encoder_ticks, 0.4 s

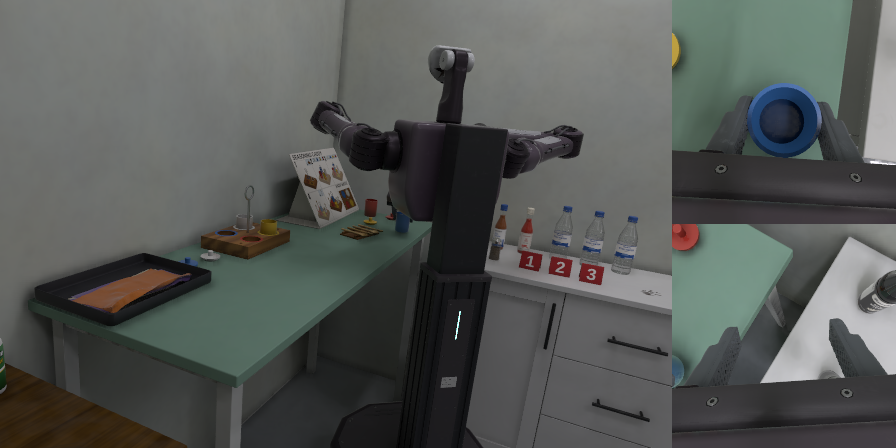R joints 121 71 -112 136 -75 -18 -24, 460 -256 155, 54 -3 -84, -5 -100 0, 77. L joints 105 15 -112 116 -53 -25 -28, 445 -63 65, 45 -30 -84, -56 -83 0, 53. Torso joints 712. Base. Camera -1274 655 489, 94 -25 -25, -23 -97 8
3426,2852,777,3592,1194,1844,1772,77,3240,2224,772,3370,1446,1766,1731,53,712,0,0,2048

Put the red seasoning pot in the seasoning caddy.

3425,2852,777,3591,1194,1844,1771,77,3244,2244,772,3428,1429,1743,1762,44,712,0,0,2048
